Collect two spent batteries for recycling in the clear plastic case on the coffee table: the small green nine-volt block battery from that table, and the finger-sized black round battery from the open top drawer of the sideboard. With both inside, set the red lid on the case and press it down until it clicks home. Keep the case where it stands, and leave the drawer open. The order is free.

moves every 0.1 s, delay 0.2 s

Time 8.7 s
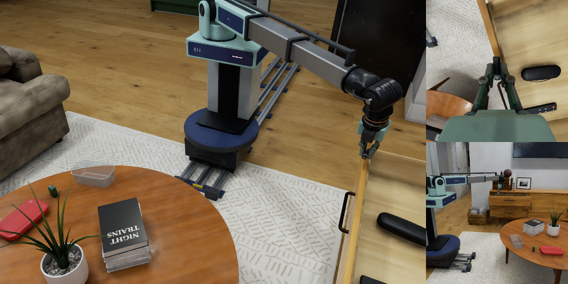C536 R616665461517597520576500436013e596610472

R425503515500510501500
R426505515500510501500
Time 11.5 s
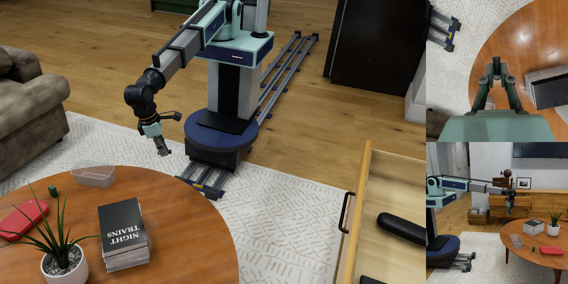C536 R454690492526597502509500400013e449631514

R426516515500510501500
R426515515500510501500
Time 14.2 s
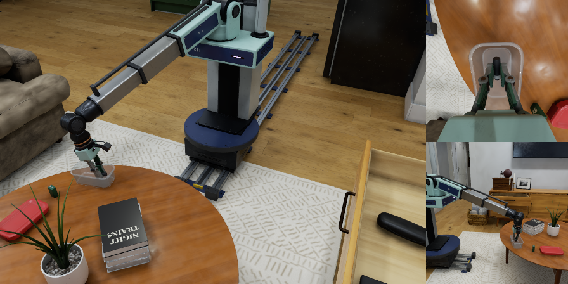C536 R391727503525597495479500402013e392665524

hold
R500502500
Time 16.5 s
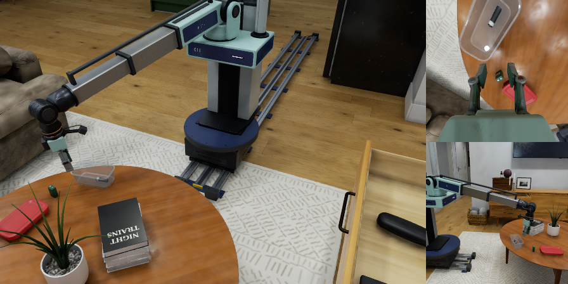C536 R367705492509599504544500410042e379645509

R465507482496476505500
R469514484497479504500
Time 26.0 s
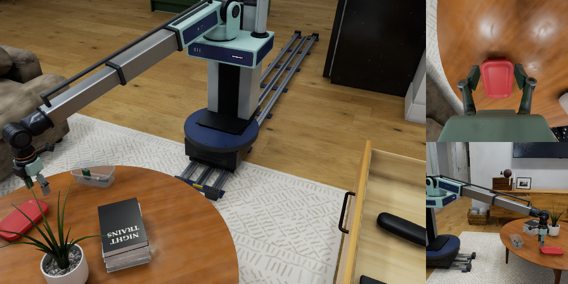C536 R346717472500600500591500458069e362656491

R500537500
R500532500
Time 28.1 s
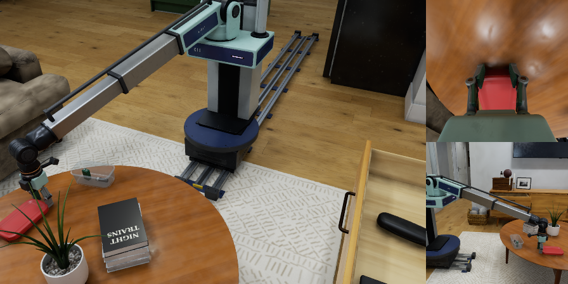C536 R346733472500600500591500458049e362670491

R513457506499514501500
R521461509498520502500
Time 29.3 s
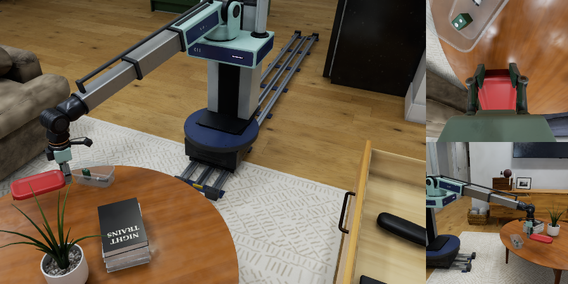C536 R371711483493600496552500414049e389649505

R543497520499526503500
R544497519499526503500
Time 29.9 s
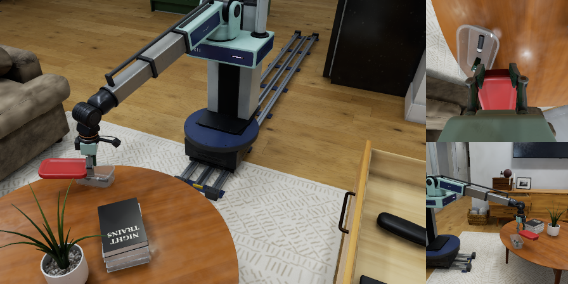C536 R391710492487599498512500401049e412648513

R536504516500520503500
R525507512501514502500
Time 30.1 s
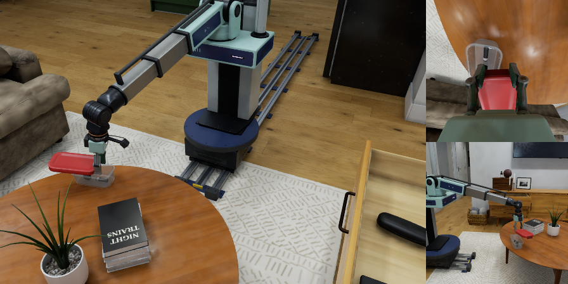C536 R398709495485599500498500400049e419648516

R516509507
R507508503
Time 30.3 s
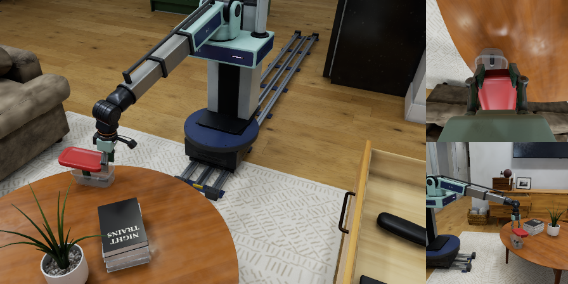C536 R404710498484599502486500401049e426648518

R502506501500501500500
R501503500
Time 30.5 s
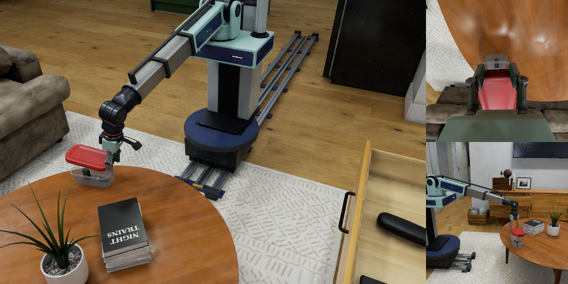C536 R407711499483598504480500402049e429649519

hold
hold
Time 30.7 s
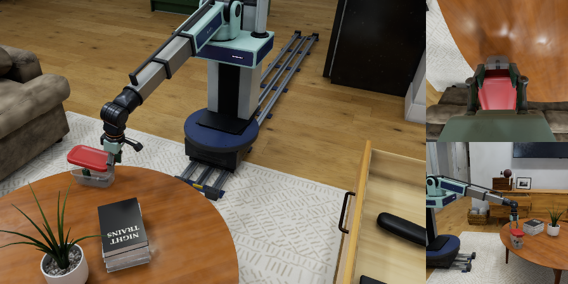C536 R408712500483598504479500402049e429650519

hold
R500507500
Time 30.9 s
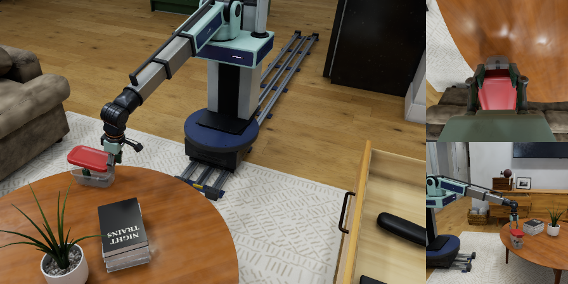C536 R408713500483598504479500402049e430651519

R501513500
R501519499
R500521499
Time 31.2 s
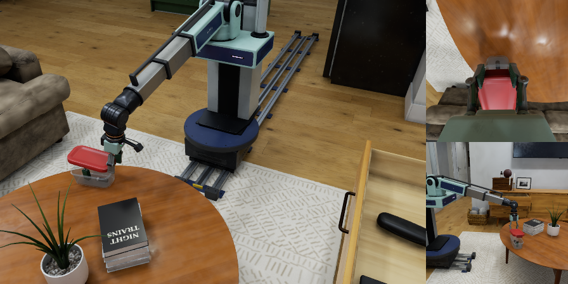C536 R408713500483598504479500402049e430651519

R499518500
R498514500
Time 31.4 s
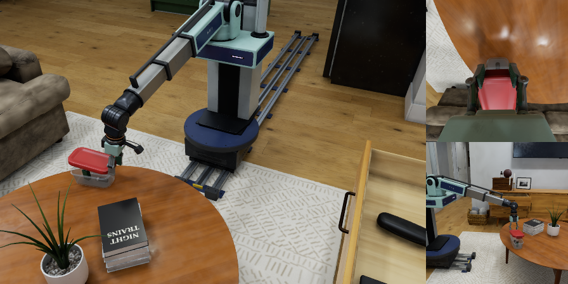C536 R408716500483599504479500402049e430653519

R497509501
R495506501
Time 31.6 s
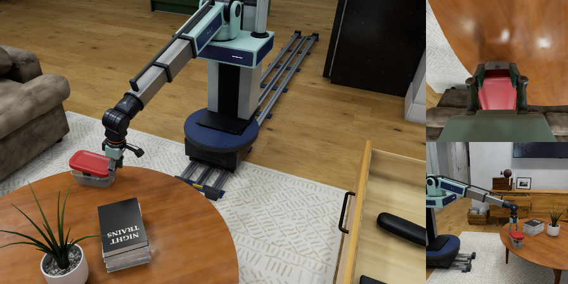C536 R408719499483598504479500402049e430656518

R494503501499500498500
R495501501499500496500
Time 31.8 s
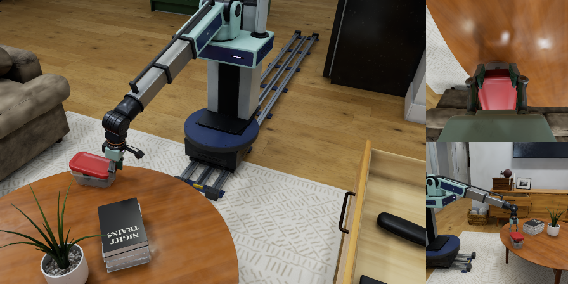C536 R408721500483598504479500402049e429658518

R496500501498500494500
R498499501498500492500
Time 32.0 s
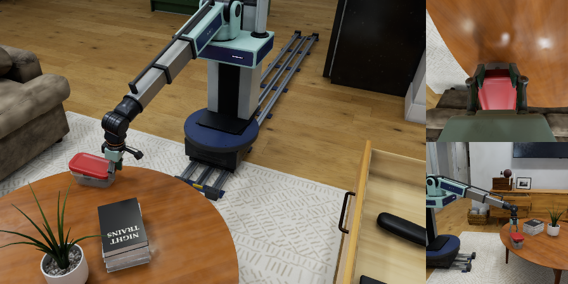C536 R407721500483599504479500402049e428658519

R498499501498500491500
R499500500498500490500
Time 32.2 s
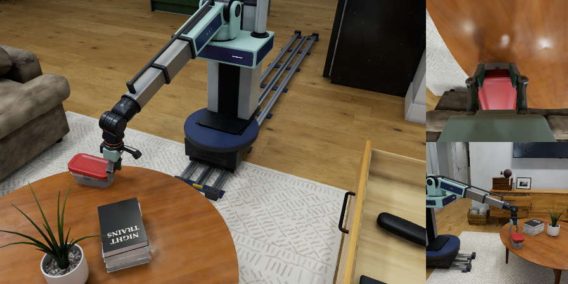C536 R406721500486599503479500402049e426658519

R499501500498500492500
R500502500499500493500
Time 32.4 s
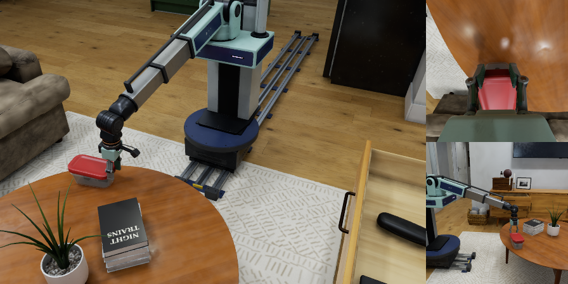C536 R406721500491600502479500402049e424658520

hold
hold
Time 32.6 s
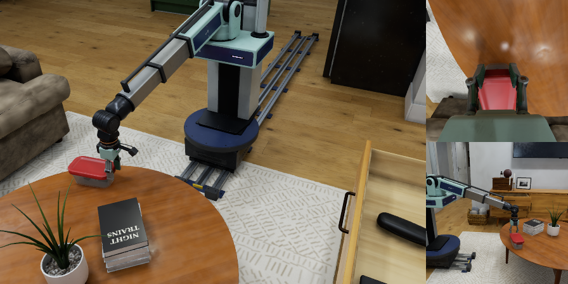C536 R406721500496600501479500402049e421658520

hold
hold
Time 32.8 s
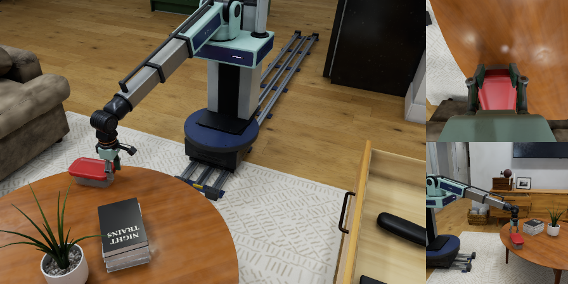C536 R406722500499600500479500402049e419658520

R500500500500500500513
hold
hold
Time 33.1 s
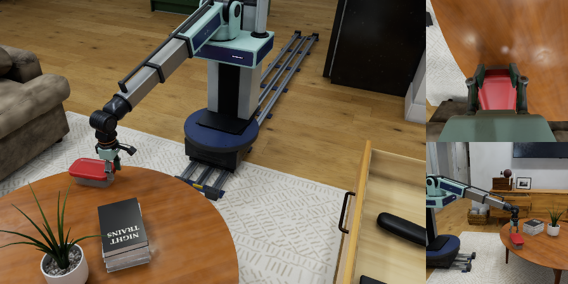C536 R406722500500600500479500402049e419658520

hold
R500499500
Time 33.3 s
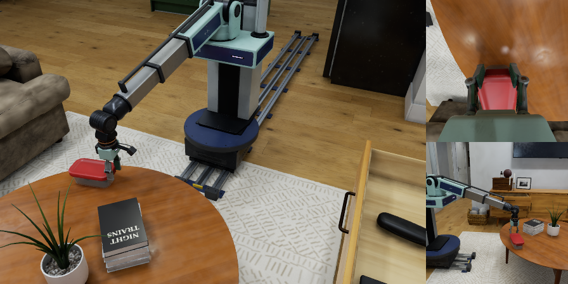C536 R406722500500600500479500402057e419658520

R502491499
R504483499
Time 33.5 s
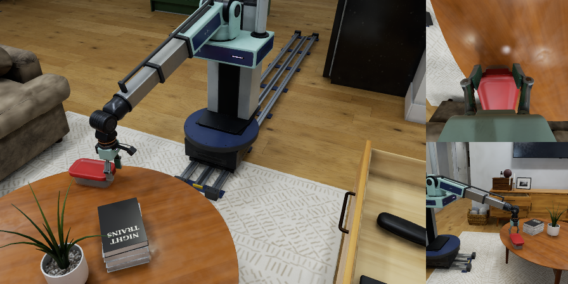C536 R406722500500600500479500402062e419658520

R504475499
R501473500
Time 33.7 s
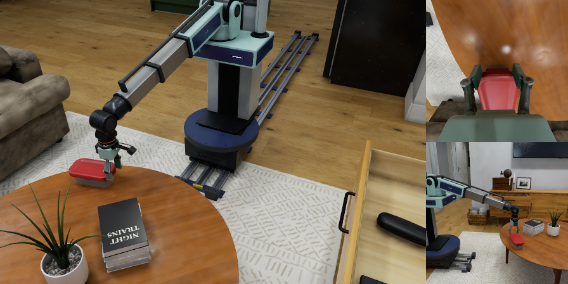C536 R406721500500600500479500402062e419658520

R490476502
R478483505500500500483
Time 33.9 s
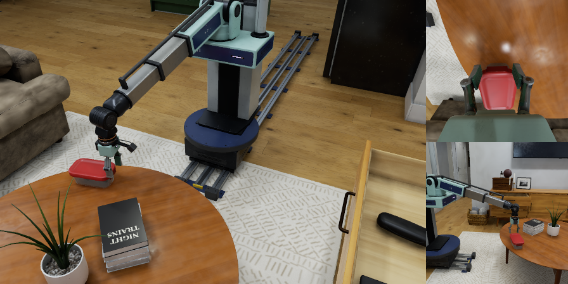C536 R407717500500600500479500402062e420654520

R463490508
R453496510500500500463
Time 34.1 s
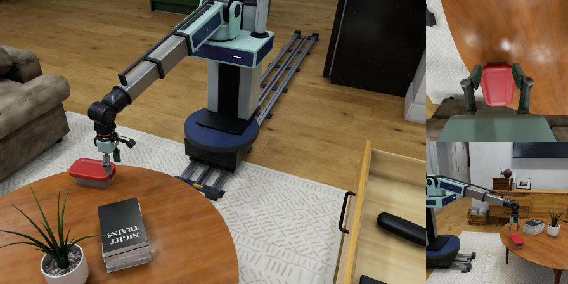C536 R405713500500600500479500402062e419651520

R450503511
R452508511500500500484
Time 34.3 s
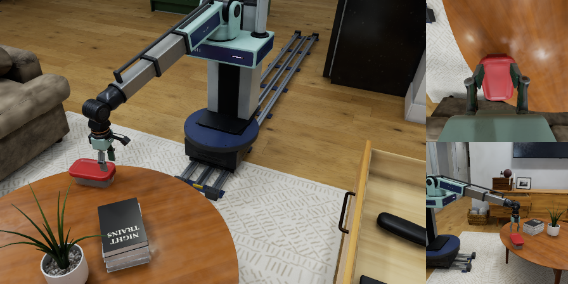C536 R400711501500600500479500402042e415649521

R463513508
R475516506
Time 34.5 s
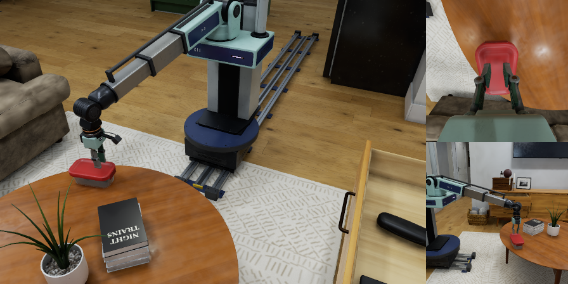C536 R392712503500600500479500402022e408649522

R487517503
R494515502
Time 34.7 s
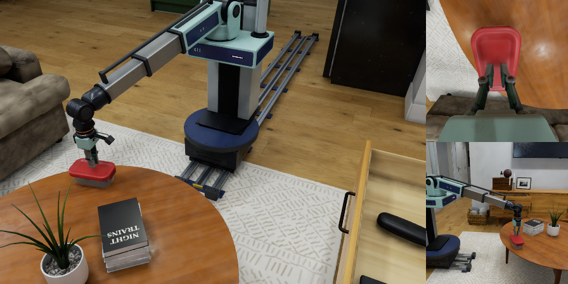C536 R386714504500600500479500402014e402650523

R497512500
R499510500
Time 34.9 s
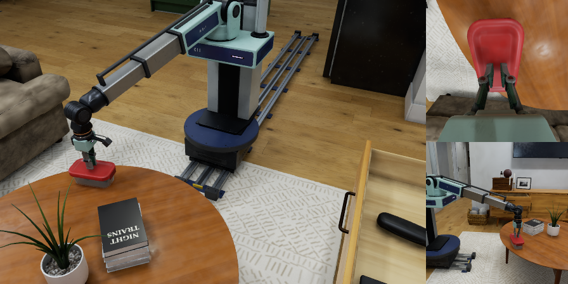C536 R384716505500600500479500402014e399653524

R500508500
R500509500
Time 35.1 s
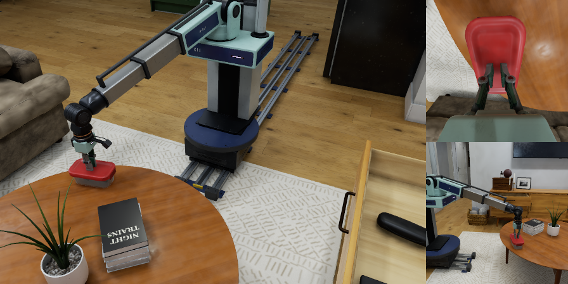C536 R383718505500600500479500402014e399655524

hold
hold
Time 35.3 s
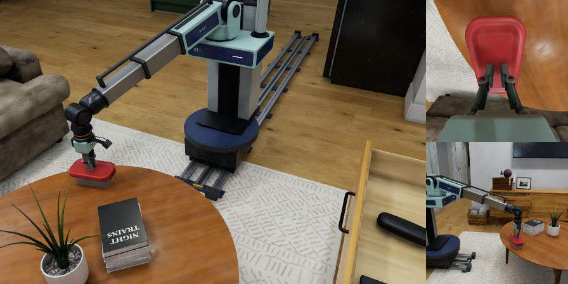C536 R383718505500600500479500402014e399655524

R500499500
R500488500500500500505
R500474500
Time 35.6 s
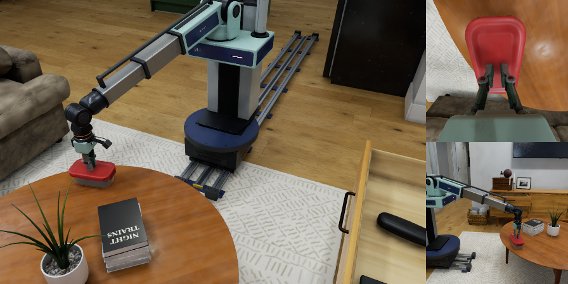C536 R383718505500600500479500402014e399655524

R501460501500500500540
R503450503500500500540
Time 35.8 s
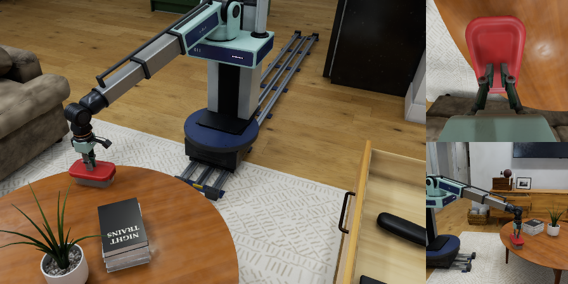C536 R383717505500600500479500402014e399655524

R506446507500500500540
R508446509500500500536
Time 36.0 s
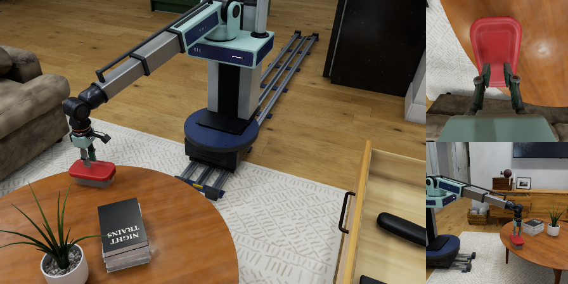C536 R383710505500600500479500402039e399650524

R509450511500500500529
R508457510
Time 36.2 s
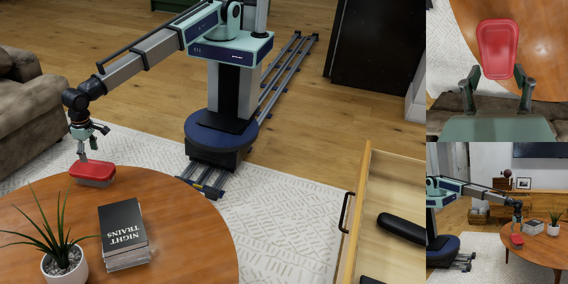C536 R384702506500600500479500402071e399642525

R507466509
R505478506
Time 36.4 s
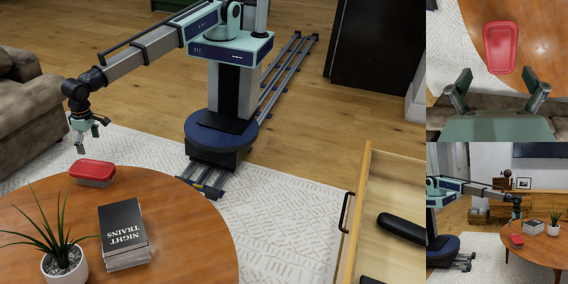C536 R386694508500600500479500402096e401635527

R503488503
hold
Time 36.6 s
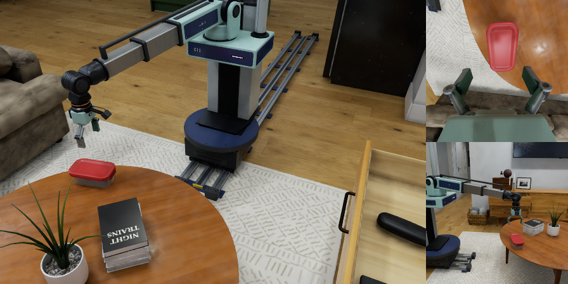C536 R387688509500600500479500402096e402630528

hold
hold
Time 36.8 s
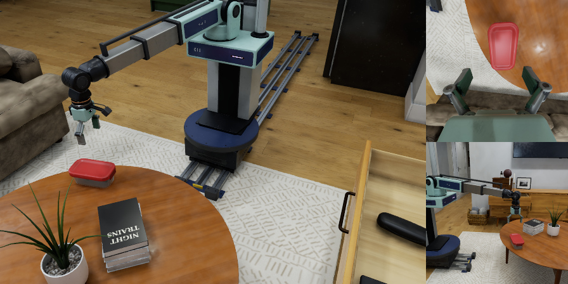C536 R387687510500600500479500402096e403627529

hold
hold
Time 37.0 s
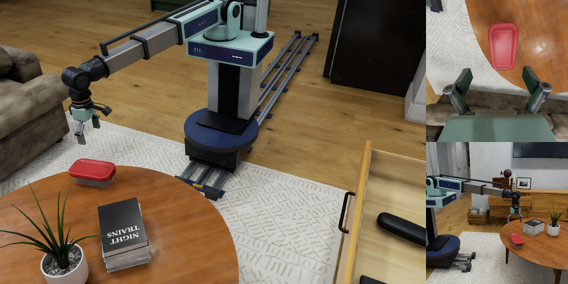C536 R387686510500600500479500402096e403627529

hold
hold
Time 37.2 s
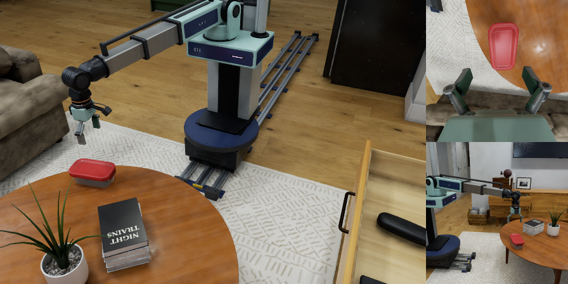C536 R387686510500600500479500402096e403627529

hold
hold
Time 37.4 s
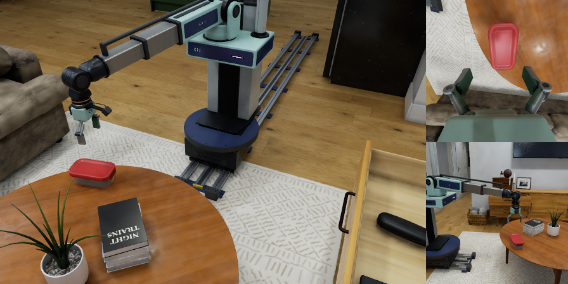C536 R387686510500600500479500402096e403627529

hold
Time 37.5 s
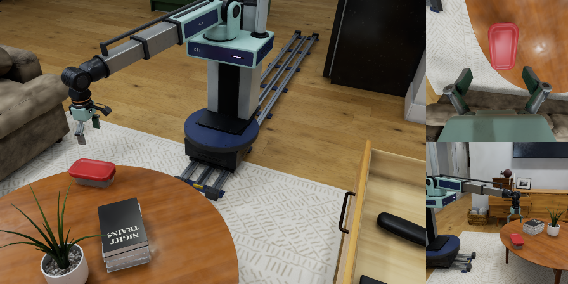C536 R387686510500600500479500402096e403627529

hold
hold
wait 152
done
